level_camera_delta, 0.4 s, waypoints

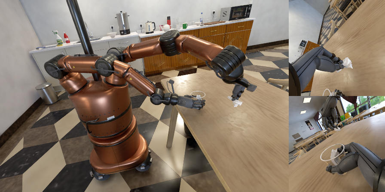R 233 406 588, 86 26 44, 45 0 -89, 46, tips 12 10 105, 17 68 105, 3 68 106, -11 68 102. L 336 334 469, 1 100 9, -86 5 -51, 0, tips 11 -30 106, 18 -41 105, 3 -42 106, -10 -65 102. Camera 1205, -7 51 86, 99 13 0

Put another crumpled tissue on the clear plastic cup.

R500500500500500500485t500505500i500497500m500498499r500499500 L441484564532499513500t502487497i499506497m500503498r500501500
